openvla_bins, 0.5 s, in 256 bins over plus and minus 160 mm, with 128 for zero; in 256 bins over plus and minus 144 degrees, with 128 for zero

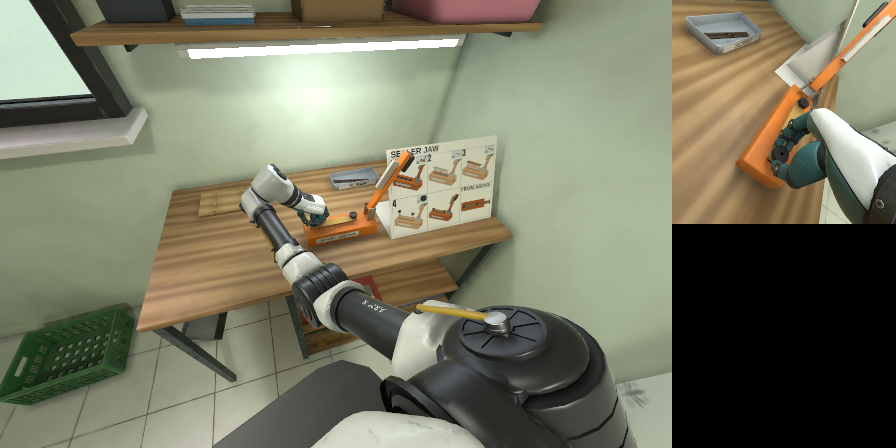R -76 -8 781, -2 68 73, 93 -27 27, 19, tips 15 30 124, 24 63 125, 6 64 125, -10 43 56, -22 42 51. Base. Head -34 45. Camera 1449, 2 -68 -73

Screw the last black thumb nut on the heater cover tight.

128 128 128 128 129 129 10 127 125 129 128 130 129 128 129 129 128 128 128 128 128 128 128 128 128 128 128
